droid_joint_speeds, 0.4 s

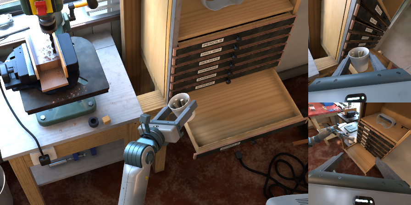R joints 2 75 40 132 -72 81 1, 447 -379 398, 57 52 -64, 68 -74 1, 128. L joints 21 9 -23 108 -131 52 8, 668 -46 133, 58 -78 -24, -60 -61 52, 67. Torso joints 690. Camera -92 366 1519, 49 -20 -85, -34 -94 2

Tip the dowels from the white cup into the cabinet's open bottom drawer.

[0.00, 0.00, 0.00, 0.00, 0.00, 0.00, 0.00, 0.00, 0.09, -0.40, -0.12, -0.19, -0.15, 0.23, 0.43, 0.49, 0.000]
